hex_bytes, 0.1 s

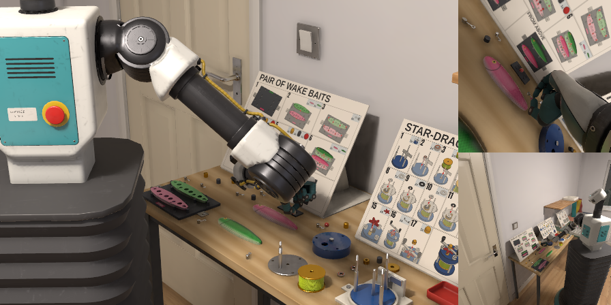R 146 802 1576, 14 99 -9, 57 -1 82, 0, tips 17 36 106, 19 54 108, 6 43 69, -10 41 61, -21 40 55. Base. Camera 837, -1 38 93, 100 2 0

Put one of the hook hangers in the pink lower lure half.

8A67F07C67D27FD734FFE800800800800800800800800800800800800800800800800800800
